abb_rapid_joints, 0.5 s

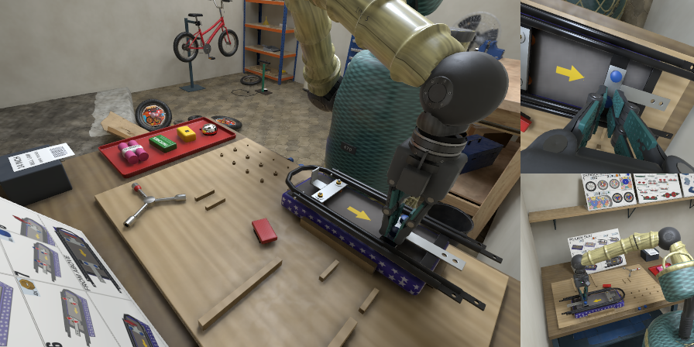R joints 138 -9 65 86 -36 -71 69, 572 331 94, -1 0 -100, -8 100 0, 12. Torso joints 403. Camera 978 428 415, -55 -62 -56, -77 64 5
MoveAbsJ [138.0,-9.2,64.9,85.6,-35.7,-70.6,68.9], vmax, fine, tool0;
g_MoveTo 12.4;
Set_torso [403.3];

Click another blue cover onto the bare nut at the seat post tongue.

MoveAbsJ [138.0,-9.3,64.8,85.6,-35.7,-70.6,68.8], vmax, fine, tool0;
g_MoveTo 22.6;
